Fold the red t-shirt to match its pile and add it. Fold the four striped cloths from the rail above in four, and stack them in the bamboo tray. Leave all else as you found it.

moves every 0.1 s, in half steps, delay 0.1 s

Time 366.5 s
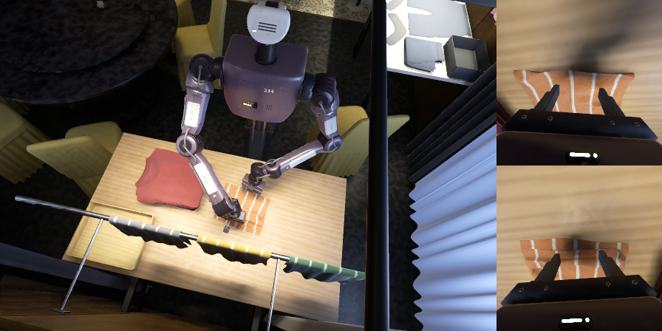C563 R494855356503600503404502527074e448753406 L513855393490598485590503457076e600774429

R518522500504510501500 L491520514499482496500
R504528501500504500503 L495528505
R496528503 L500526502
R498520502 L500520502
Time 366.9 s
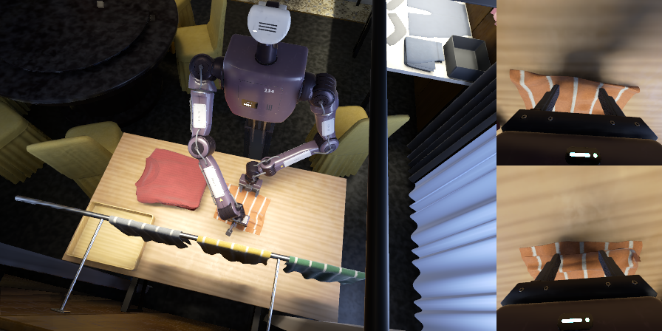C563 R497860355502600507406500533074e460753405 L511860395494598484595500468076e596775428

R500514502 L500516502
R501510504500500500503 L498512502
R499506504
R498500502500500500497
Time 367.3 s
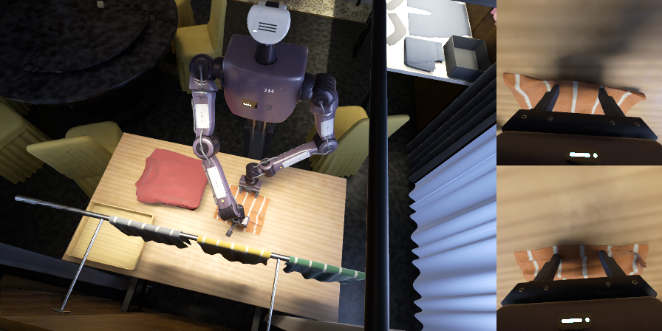C563 R497864355502600507406500533077e464753405 L511863395494598484595500468076e595775427

hold
hold
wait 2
R499502504500500500492 L500502502500500500490
R499502506500500500490 L501502504500500500490
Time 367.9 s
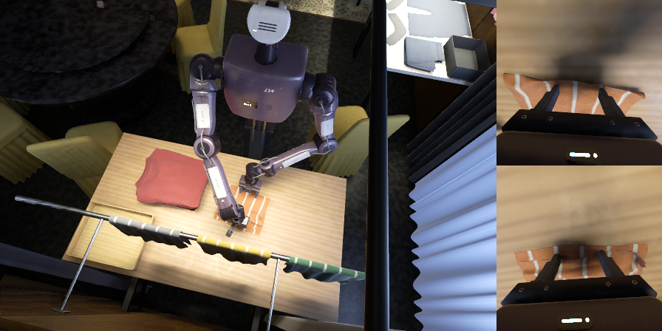C563 R497864355502600507406500533074e465753405 L511863395494598483595500468076e595775427

R499502506500500500494 L501502504500500500490
R500502508500500498490 L501502506
L501502506500500500490
R498502509500500500490 L499502506500502500490
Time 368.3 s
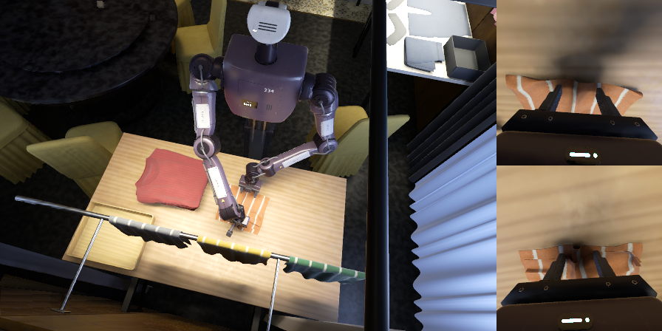C563 R498864355502600507406500533055e464753405 L511863395494598483595500468066e595775427

R498502509500500500490 L501502506500502500490
R500502508500500500494 L501502506500500500490
L501502506500500500492
R500502508500500498492 L501502506500500500490
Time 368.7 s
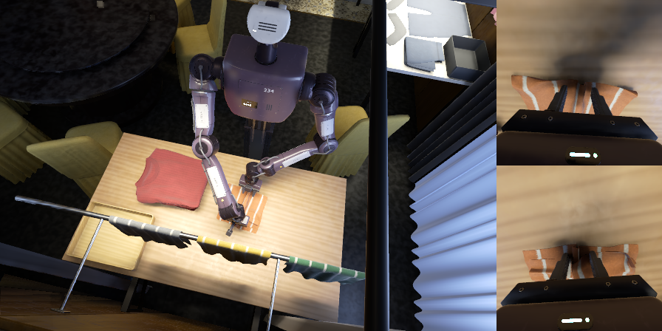C563 R497864356502600506406499533039e463754405 L511863396494598483595500467046e595775427

L501502504500500500493
R500502508500500500493 L501502506500500498490
hold
R500502508502500498493 L501502504500500500490
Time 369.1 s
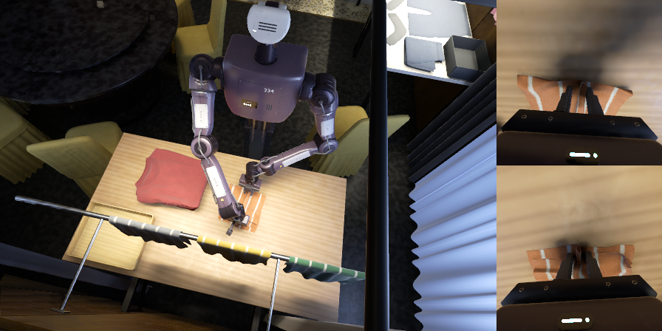C563 R498864356502600506406500533024e462754405 L511863397494598483595500467026e595775427

L501502506500500500490
R500502508500500500493 L501502506500500500494e499500494
L501502506e499500494
R498502509500500500494 L501502506502500500494
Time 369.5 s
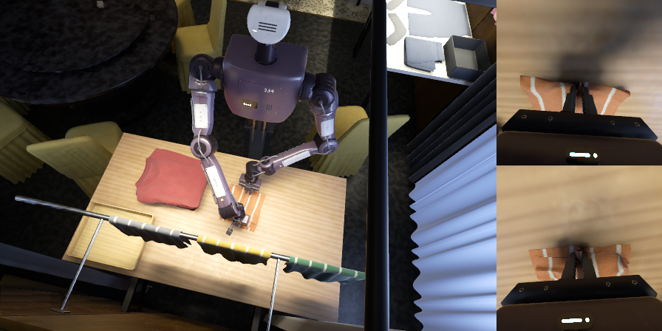C563 R498864357502600506406500533012e462754406 L511863397494598483595500468011e595775426

R498502509500500500494 L501502506502500500494
hold
R497502507 L501502506
R498502509
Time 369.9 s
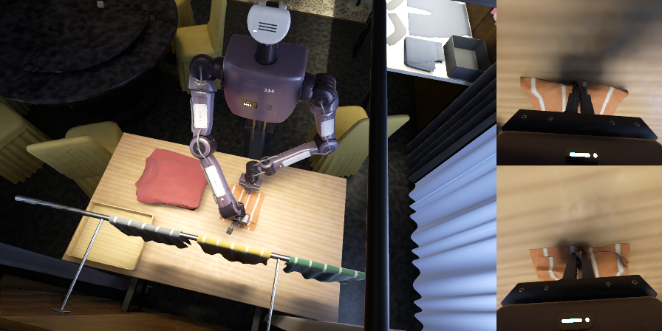C563 R498864357502600506405500533008e461754406 L511863397494598484595500468004e595775426

L501502506500500500490
hold
hold
hold
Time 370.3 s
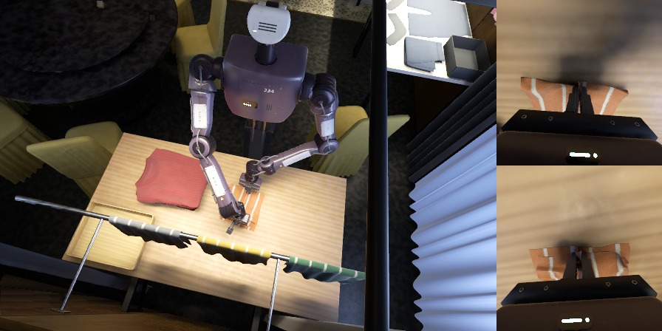C563 R498864358502600506405500533008e460755406 L511863398494598484595501468004e596775426

R499492504 L501494504
R497482505 L501484504
R498474502 L500476502
R498472502 L500476502
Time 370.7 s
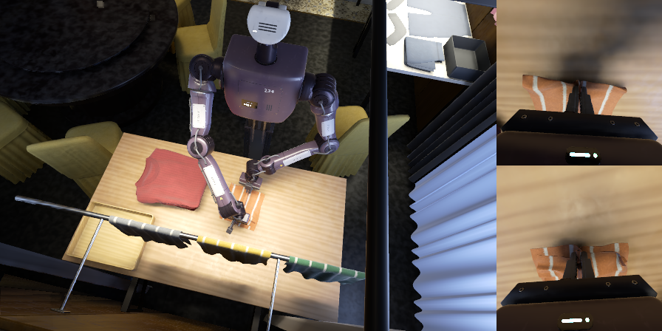C563 R498861358502600507406500533008e458755406 L511861398494598484595500468004e596775427

R498468502497500496500 L500470502498502500500
R499464504495502495500 L500464502496502501500
R497462505493502495500 L500464502496502501500
R498464502495502495500 L500466502496502501500
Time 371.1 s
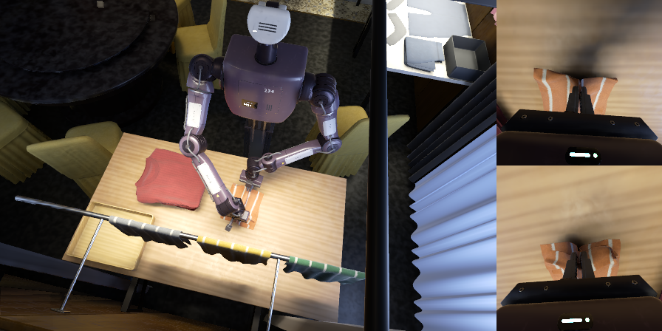C563 R497854358504600504406503534008e451754407 L512854398493598482594500467004e599774427

R498478502497502496500 L500480502
L500494500
hold
hold
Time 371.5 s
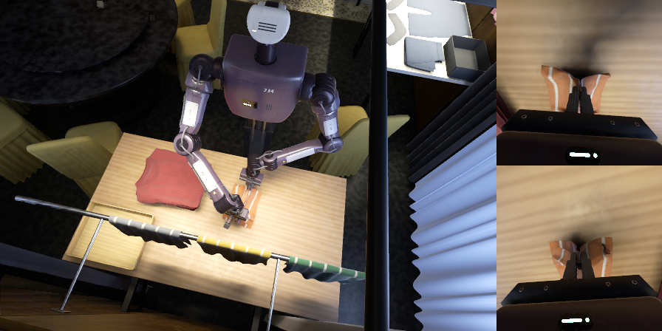C563 R497850358506600501406505534008e445754408 L512850398493598481594500466004e601773427

hold
R498494502 L500496502498502500500
R494476501493508493500 L505476497495510503500
R488454500485518489500 L509454492491516504500
